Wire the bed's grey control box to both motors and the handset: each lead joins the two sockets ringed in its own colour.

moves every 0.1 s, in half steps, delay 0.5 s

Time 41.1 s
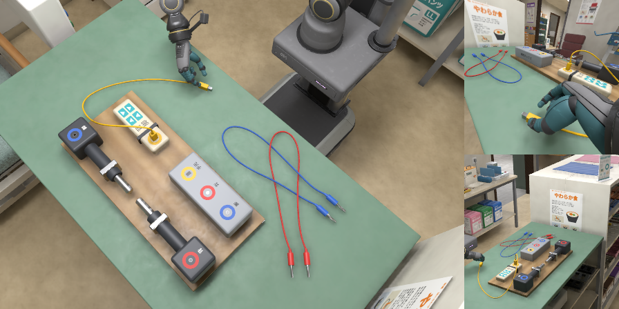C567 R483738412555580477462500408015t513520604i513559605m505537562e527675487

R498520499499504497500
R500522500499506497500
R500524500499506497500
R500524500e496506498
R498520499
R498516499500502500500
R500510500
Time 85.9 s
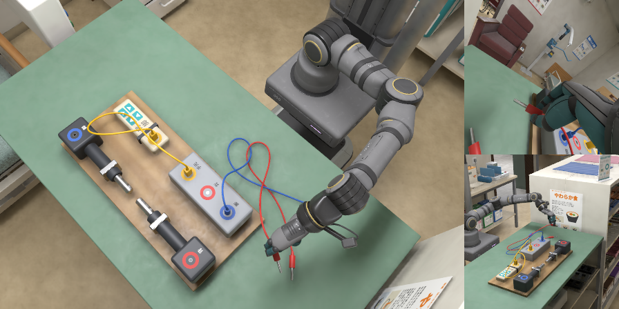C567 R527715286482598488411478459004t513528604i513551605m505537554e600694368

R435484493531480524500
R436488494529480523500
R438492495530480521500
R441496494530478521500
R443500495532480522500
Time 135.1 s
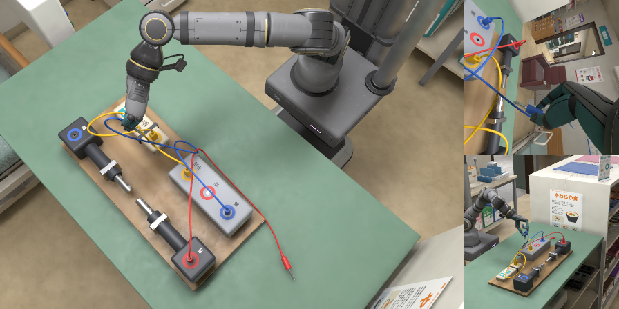C567 R445687350449586493499491400003t514529604i513550605m506538553e543661389

R417582524502496523500
R441590516
R464584509
R480570504t502513496i502487496
R493550501t501508498i501491498
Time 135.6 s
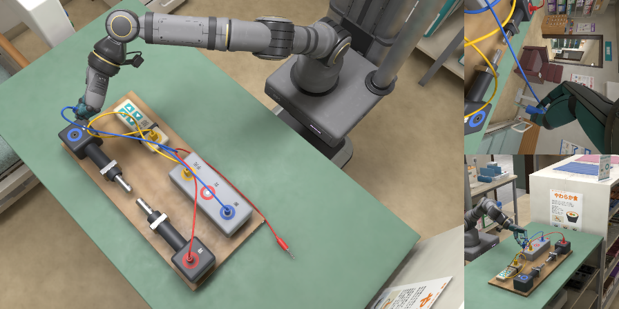C567 R418690358426567493508498400003t513529604i513550605m506538553e525672394

R497532501t501507498i501493498
R500516500t501507498m500500501
hold
hold
hold
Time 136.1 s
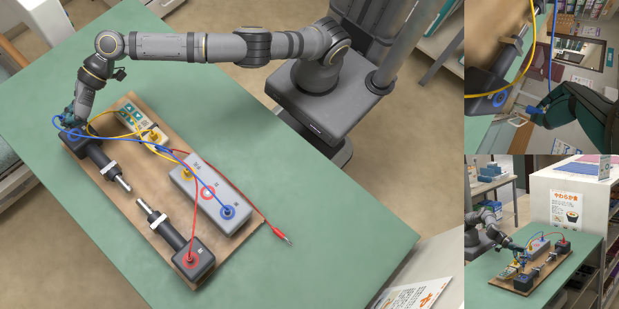C567 R405708362420559492510500400003t513529604i513551605m506538553e516683396

hold
hold
hold
R502500501
hold
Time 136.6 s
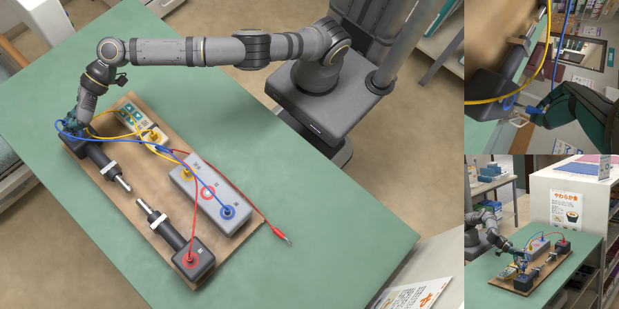C567 R404712362420559492510500400004t513528605i513551606m506537553e516683396

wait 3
R500502500498500499500
R500504500496500500500
R500508500
R499506502
R500508500498500499500
R500510500
R500512500
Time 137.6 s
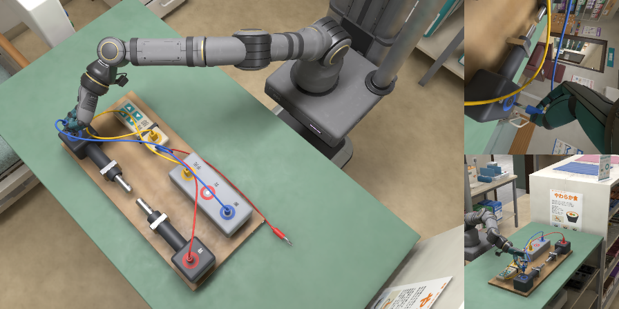C567 R405712362420559492510500400004t513528605i513551606m506537553e516683395

R500512500
R500510500
R500510500
hold
hold
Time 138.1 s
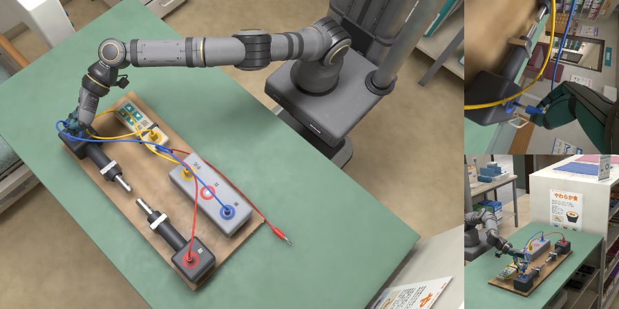C567 R405714362420559490510497401004t513528605i513551606m506537553e516683395

hold
Rt501509498i501491497m500500501
R499500502t502513496i502486495
R499504502t502515495i503485495m500500499
R499508502
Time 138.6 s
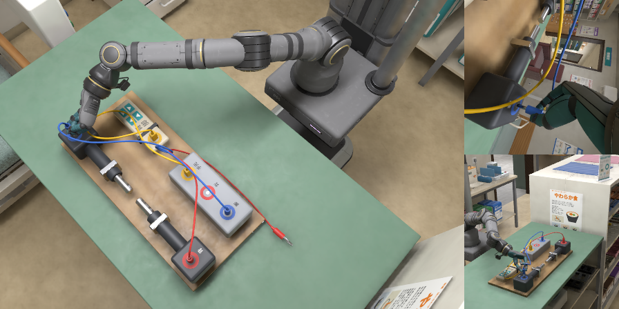C567 R405717362420559490510497401004t513528605i513551606m506537553e516684395

R500512500t502515495
R499514502t502516494i502483493
R499516502t503519493i503480492
R496518503t504522491i504478490
R497518501t504525489i505475488
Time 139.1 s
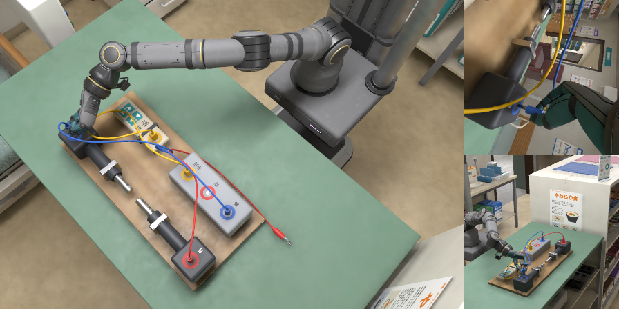C567 R405717362420559490510497401003t514528605i514550606m506537553e516684395

R499518502t504527487i506473486
R499520502t505530485i506471484
R497522501
R497524501t506529486
R497526501
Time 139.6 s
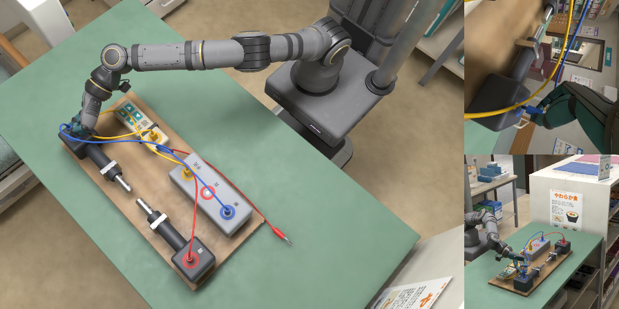C567 R404719362420559490510497401002t513529605i513550606m506537553e515684395

R497528501
R496524503e500512496
R498522504e499512493
R497520501
R497520501
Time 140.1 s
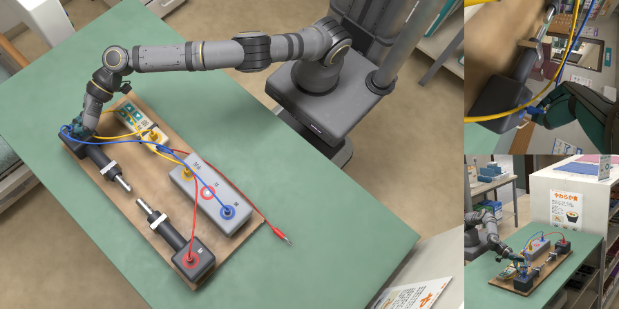C567 R405721362420559490510497401002t512530604i513550606m506537553e515685395

Rt508529486
hold
hold
R496510503t505529485
R496502503
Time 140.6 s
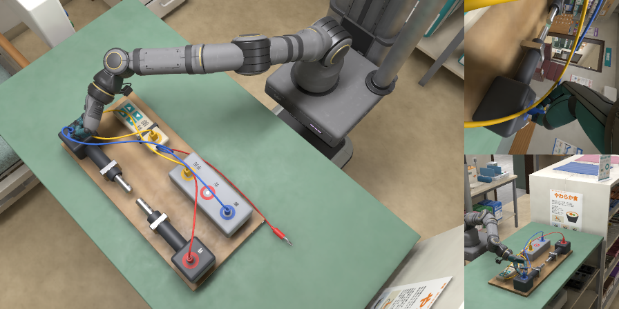C567 R405723362420558490510497401002t511530604i513550606m506537553e515686394

R496496503
R497494501
hold
R499496502t504526488i506473486
Rt502519492i503480491m500501499
Ri504479491
Rt501518493i502480492
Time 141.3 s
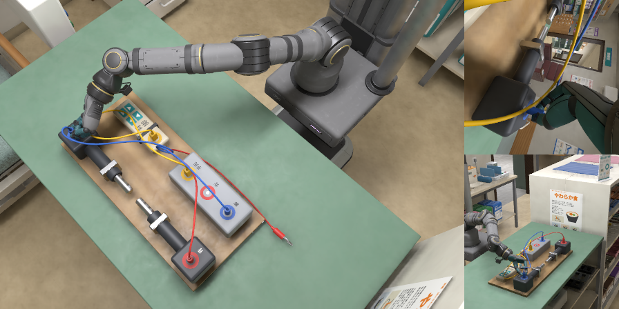C567 R405722362420559490510497401002t512530604i513551606m506537553e515686394

Rt500514495i500483493
Rt500505499i502494499
R499500502t501500500i503500500
R499504502t500499500i501501500
Rt500499500i501501500
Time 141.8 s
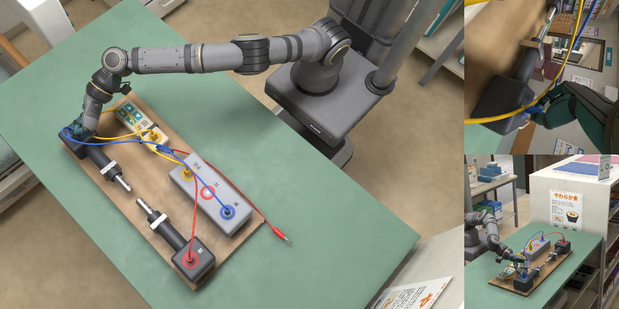C567 R404722362420559490510497401003t514530604i515551606m506538552e515686394

Rt500498500i501502500
Rt500494499i500505499m500499502
Rt499492500i498507499m500498506
Rt499494500i497504499m500499507
Ri497501500m500499506
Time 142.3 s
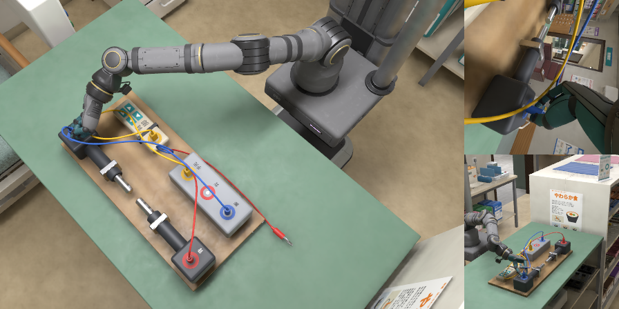C567 R404722362420559490510497401006t514528605i517553606m506538552e515686394

Ri498499500m500500505
Ri498499500
R502496501
R507478499501502498500
R516454499503506493500
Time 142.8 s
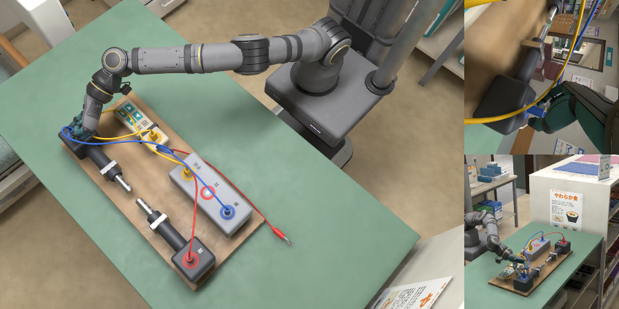C567 R404723362420559490510497401015t513521604i515559605m506537558e515686394

R529428496506508487500
R542410491509512482500
R559402484510516478500
R573400477514520476500
R586408468513522473500e559460466
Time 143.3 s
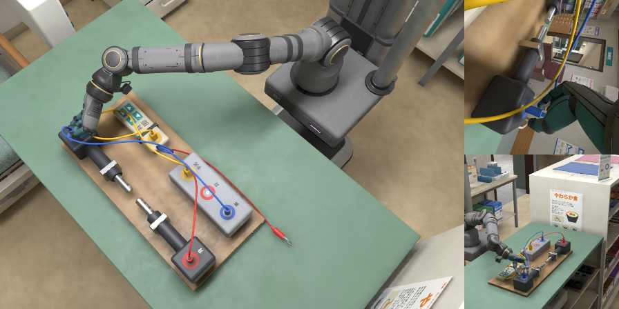C567 R405721362420560491509497400015t513520604i513559605m506536562e516685394

R593418463514524471500
R601434456512528470500
R605444453511528472500
R609456448509530471500
R612466447507530472500
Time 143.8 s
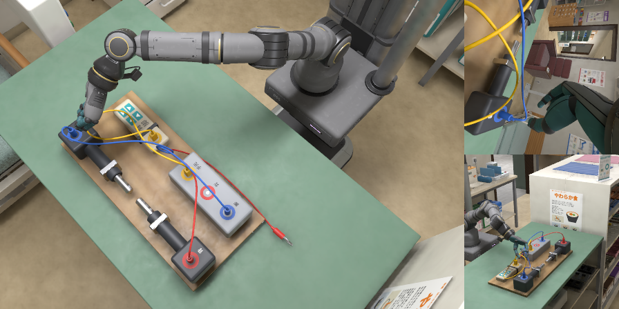C567 R417701359430571505498505400015t513520604i513559605m506536562e524675390

R614478444502530472500e558494468
R614486444500528473500e559498469
R615496442497528474500
R614502444494528475500
R614508444492528476500
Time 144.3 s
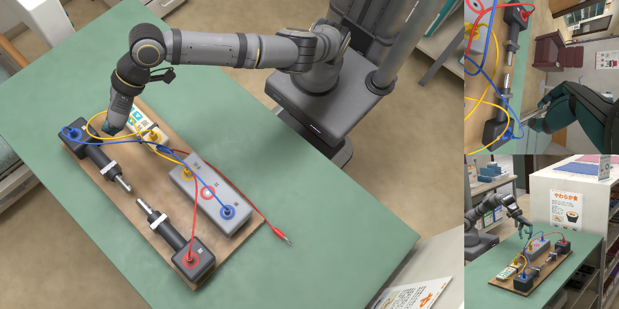C567 R441688350450583524479515403015t513520604i513559605m506536562e538668383

R611514445489526477500
R611522445484526477500e576502485
R608528446482524478500e579504489
R607534447478524476500e580504494
R605540448476522477500e581502502
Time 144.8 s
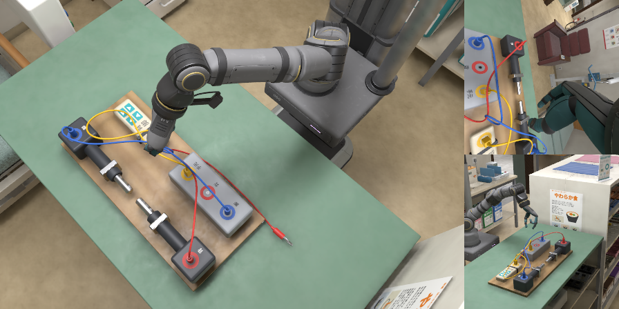C567 R468686337473591530461519410015t513520604i513559605m506536562e552667377

R602546449474522476500e581502506
R602554449472520475500e581504512
R597560451469518476500e577506515
R593568454469518476500
R587576458469516476500
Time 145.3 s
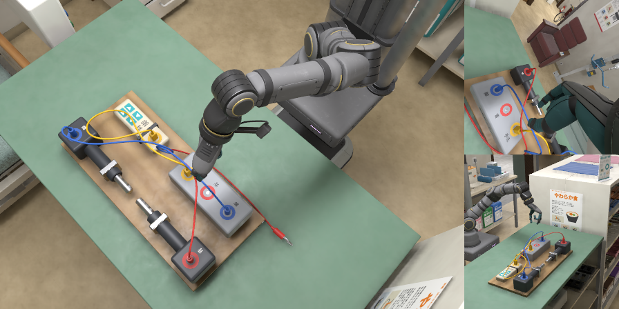C567 R496693323497598518446514417015t513520604i513559605m506536562e573667374

R583584462467514475500
R572594466467512475500e548506521
R563600470468512478500e535508515
R547602476476510482500e522510504
R535596483482506487500e511512496
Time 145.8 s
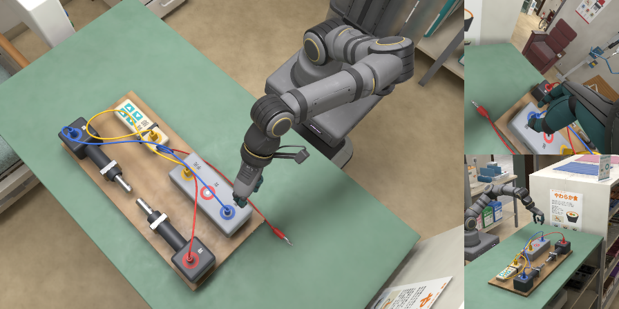C567 R517705312515599497437507423015t513520604i513559605m506536562e588668377

R520580492
R509562495
R503540499498500499500
R500524500
hold
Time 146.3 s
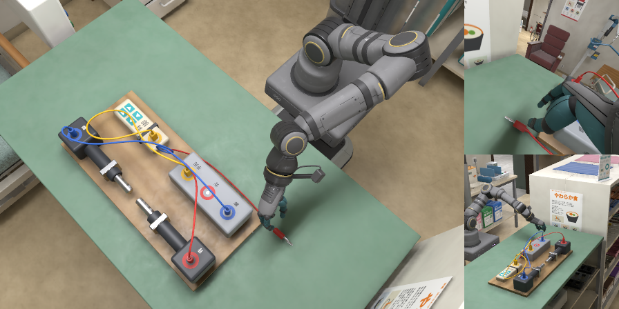C567 R532727304530592473431501428015t513520604i513559605m506536562e598669381

hold
hold
hold
hold
hold
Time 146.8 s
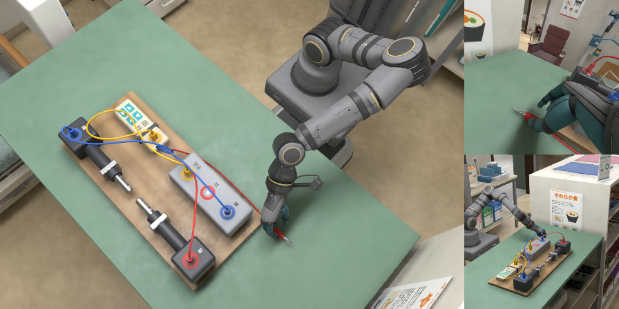C567 R535738303531590470430500428015t513520604i513559605m506536562e598672379

R497498501
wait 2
R497502501
R496506500498502499500
R496510500
R497512501499502497500
R497512501499502497500
R497512501497502496500
R496512503
R497510501
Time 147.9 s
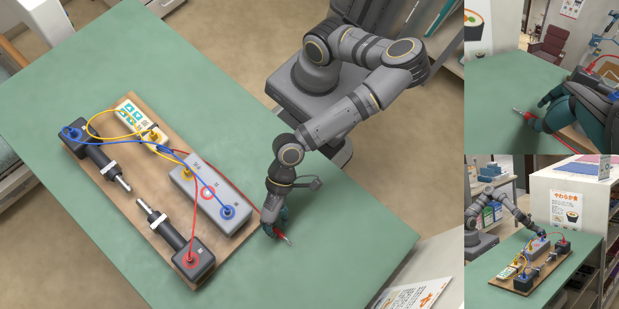C567 R534739303531590469430500429015t513520604i513559605m506536562e598672378

R497512501
R497512501
R497512501
R497510501
R497510501
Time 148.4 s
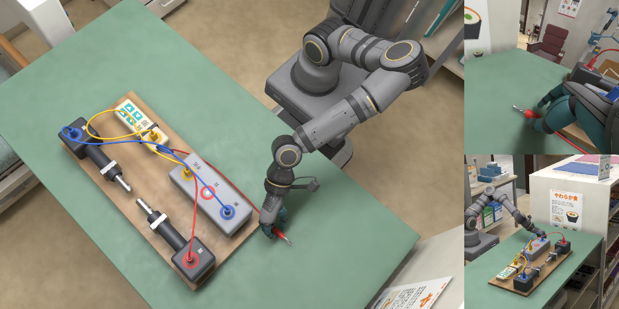C567 R534742303532589468429500429015t513520604i513559605m506536562e597673377

R499510502
R499510502
hold
R498498499
hold
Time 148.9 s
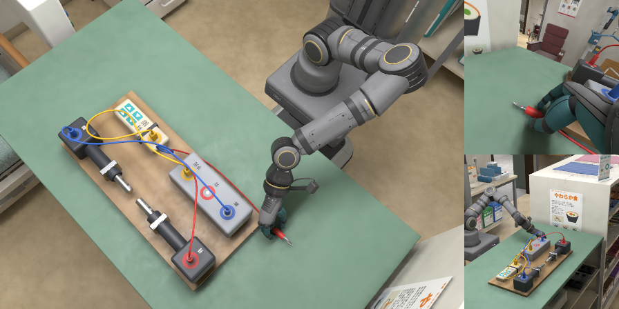C567 R534744303532589468429500429015t513520604i513559605m506536562e597674376

hold
R499500502
hold
hold
Rt500503500i500496500
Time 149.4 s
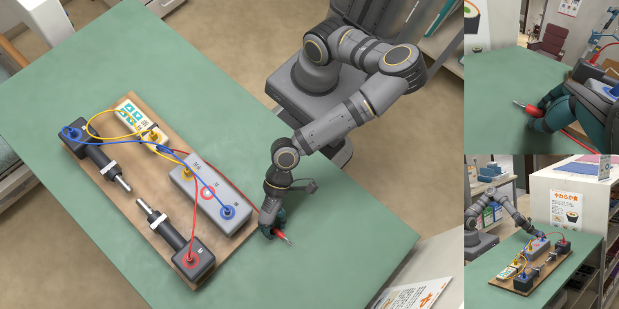C567 R534745303532589468429500429015t513520604i513559605m506536562e597674376

Rt500505500i500495500
Ri500494500
Rt499504500i500494500
Rt499504500i500494500
Rt500504500i501494500
Rt500501499i501497499
Rt500506498i501492497
Rt501512496i502488495m500500497
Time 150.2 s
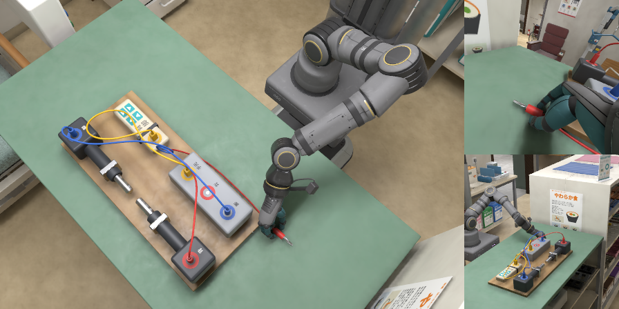C567 R534745303532589468429500429008t513524604i513553606m506536562e597674376

Rt500509497i501492497
Rt501507498i501495498
Rm500500497
Ri501494498
Rm500500497
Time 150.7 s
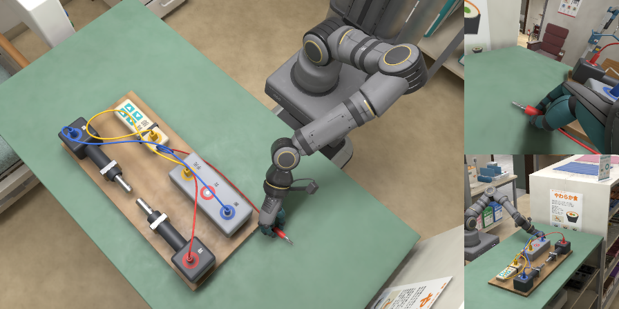C567 R534745303532589468429500429005t513526604i513549606m506537562e597674376

hold
hold
Rm500501498
hold
hold
hold
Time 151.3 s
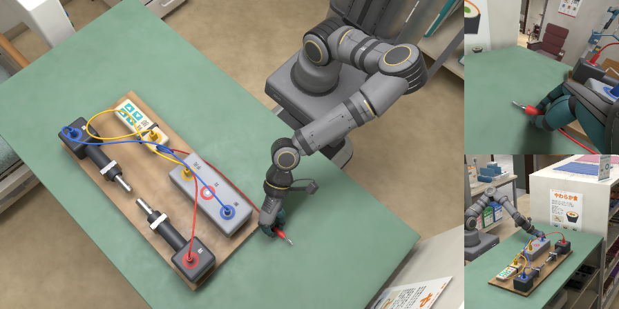C567 R534745303532589468429500429004t513526604i513550605m506537556e597674376

R497478501499498506500
R497454501498496514500
R496432505495492524500
R494420508494490530500
R490416511493490537500e534488536
R488416512494490539500t500507498i501493498e536496535
R485420513495490542500e534502530
R481426515495490542500t500509498i501491498e530504526
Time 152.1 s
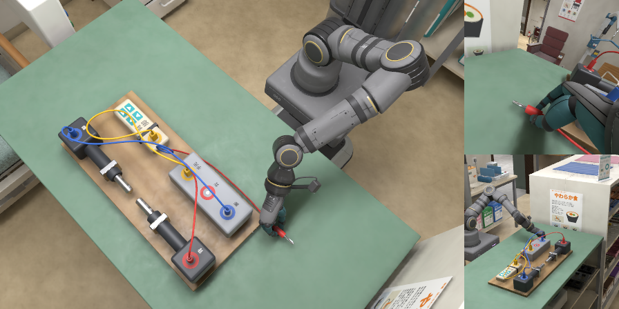C567 R533739303526591467431494428005t513526604i513550605m506538554e599672379

R479432516495490542500t501510498i502490497m500500499e530508521
R478438518498490541500t501508498i502491497
R476442517500490542500t501506499i501493498
R475446519500492542500
R473450520502492543500t500507498i500494498
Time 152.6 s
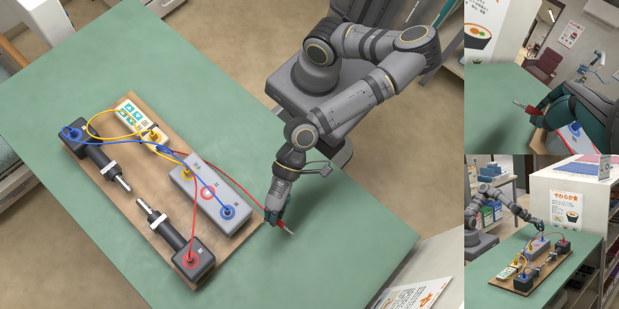C567 R531722305503593465441473424005t513526604i513550605m506538554e605670385

R472454522502492543500m500500501
R469456523504492542500
R469460523506492543500
R467464522509492542500
R466470524510490543500
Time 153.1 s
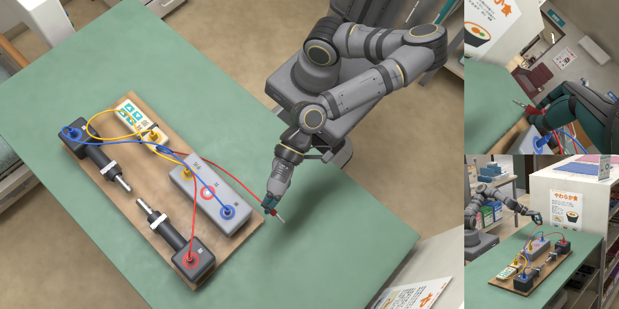C567 R525709309476589463459456420005t513526605i513549606m506538553e611673389

R465474523512490539500
R464478525514490540500
R464484525518490537500
R464490525519488538500
R464496525521486535500
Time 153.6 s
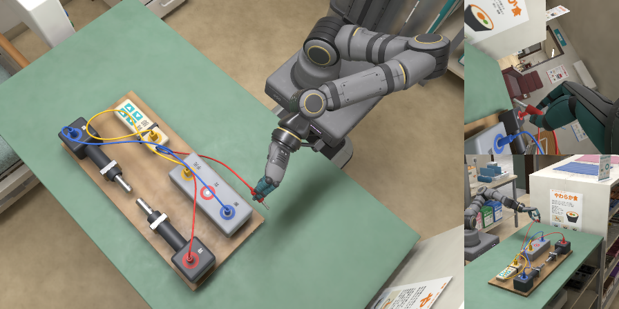C567 R518699314450578464481449416005t513527604i513550606m506538554e614678388

R464504525522486533500
R464512525525484532500
R465524523525484532500
R467536522525482530500
R471548519527480526500
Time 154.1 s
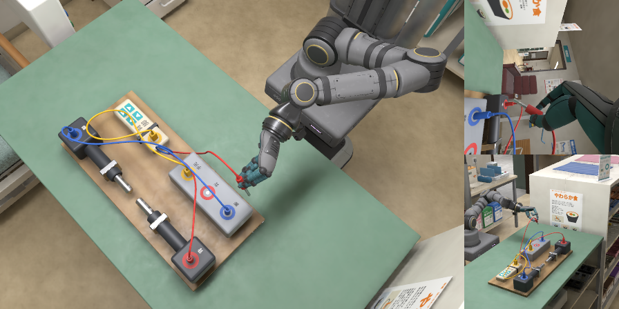C567 R509695320431564468503458409005t513527604i513550606m506538554e613684382

R476558517526480524500
R481566513522482519500
R487564509516486517500
R490554506513490511500
R496538505508494506500
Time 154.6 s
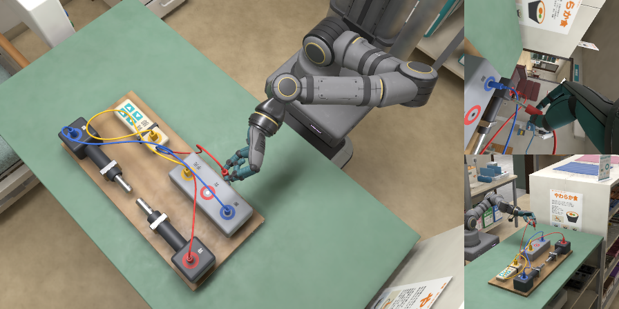C567 R502699325420551469523479405005t513527604i513550606m506538554e608688376

R497524501505496503500
R499512502502498501500
R497504501
hold
hold
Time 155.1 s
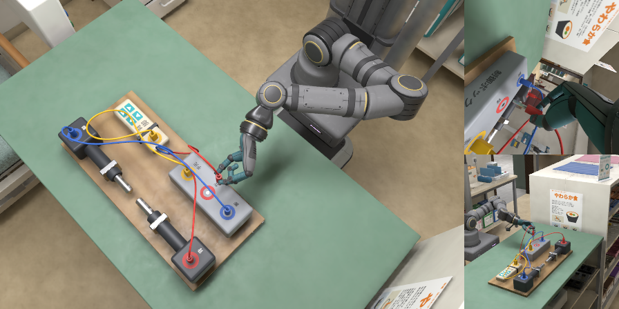C567 R498712327417545467536497407005t513527604i513550606m506538554e604694370

R497504501
R498508499
R493512497497500501500
R486512493
R479506492497500501500
R476500491497500501500
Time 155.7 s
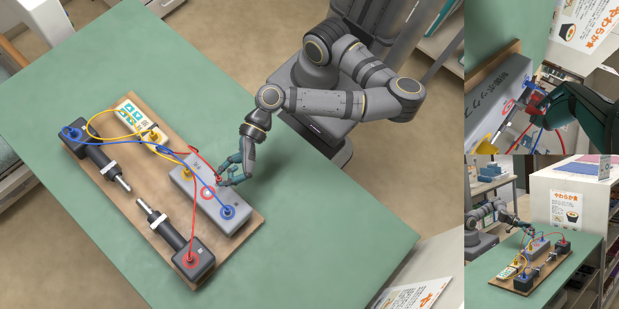C567 R498714327417545466537499407005t513527604i513550606m506538554e604695370

R476496491
R476496491
R481498493
R485498495
R490500497
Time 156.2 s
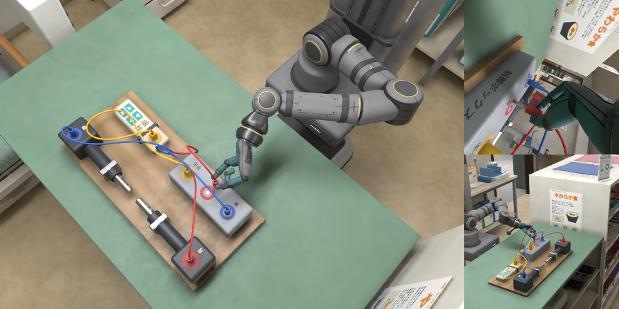C567 R496716326417544465537498407005t513527604i513550606m506538554e602696369

R494500499
hold
hold
R497498501498500499500
R496498500
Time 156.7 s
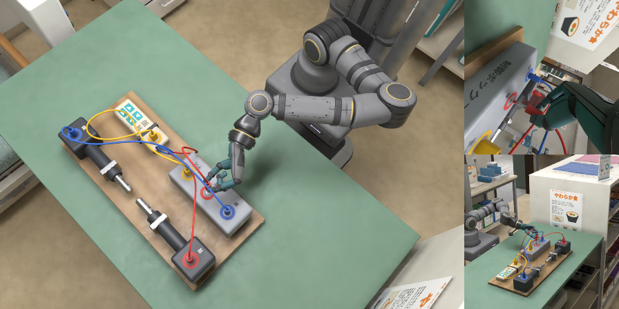C567 R492716324417543465537497407005t513527604i513550606m506538554e598696366

R495500502
hold
R495502502
R496506500
R497510501
R500512500
R499510502
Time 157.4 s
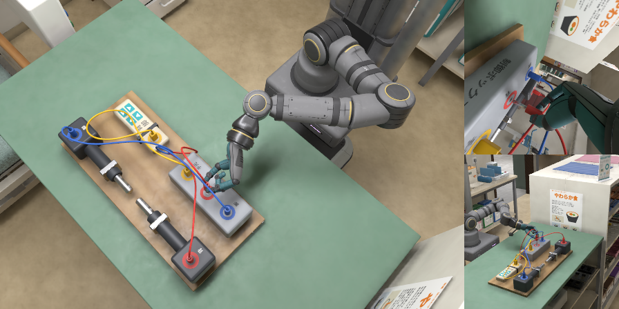C567 R491716324417543465537496407005t513527604i513550606m506538554e597696366

R497510501
R497508501
hold
hold
hold
